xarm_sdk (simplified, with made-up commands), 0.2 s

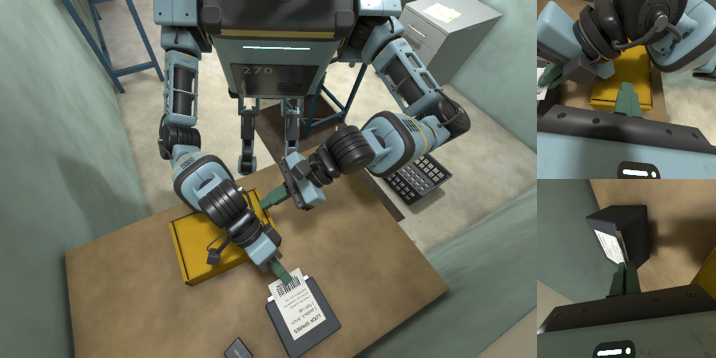R 693 20 94, 53 59 -61, -56 -30 -77, 3. L 549 -22 148, 26 -74 -62, -94 -34 1, 0. Base. Camera 762 -27 638, -49 2 -87, 0 100 2
right.set_servo_cartesian([692.6, 19.8, 94.2, -128.3, 9.6, -49.5])
right.set_gripper_position(20)
left.set_servo_cartesian([549.1, -22.1, 148.1, 179.4, -51.8, -70.0])
left.set_gripper_position(0)
base.move(0.0, 0.0, 0.0)

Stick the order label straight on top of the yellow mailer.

right.set_servo_cartesian([693.2, 19.0, 87.5, -130.6, 10.4, -50.2])
right.set_gripper_position(0)
left.set_servo_cartesian([550.4, -22.1, 147.6, 179.4, -51.8, -69.9])
left.set_gripper_position(4)
